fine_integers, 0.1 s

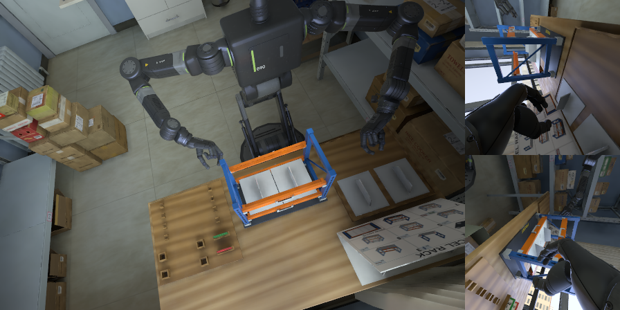R 340 -362 175, 77 0 -64, 0 100 0, 32, tips 15 23 124, 24 70 126, 6 70 125, -10 40 66, -21 39 59. L 504 251 150, 76 -1 -64, 0 100 -1, 24, tips 15 -27 125, 23 -66 126, 6 -66 126, -10 -40 66, -22 -39 59. Base. Camera 811 -237 1069, -47 -4 -88, 28 94 -19
33953,-36156,17503,-31,22663,41,3150,1477,2334,12448,2382,6999,12563,622,6969,12524,-1022,4046,6574,-2113,3874,5949,50437,25109,15023,0,22711,-104,2375,1513,-2744,12453,2320,-6644,12559,614,-6595,12562,-989,-4027,6604,-2162,-3869,5916,0,0,0

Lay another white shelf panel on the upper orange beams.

34002,-36192,17474,-26,22656,53,3154,1469,2314,12449,2379,7022,12561,619,6972,12521,-1026,4045,6586,-2117,3910,5879,55692,21863,12492,15,22675,-45,2413,1519,-2671,12455,2307,-6646,12558,612,-6599,12559,-994,-4060,6636,-2149,-3948,5901,2,-12,-2
